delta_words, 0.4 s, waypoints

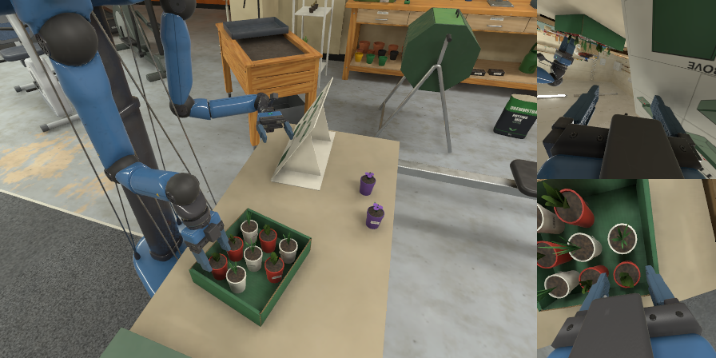R -158 681 480, 23 96 -15, -55 0 -83, 66. L 20 613 955, 29 16 -94, 95 10 31, 94. Base. Camera 1573, -2 65 76, 100 3 0

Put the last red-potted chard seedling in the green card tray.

R left 23 up 88 near 21 tipnear 3 tipright 3 open 28 L right 0 B500500500
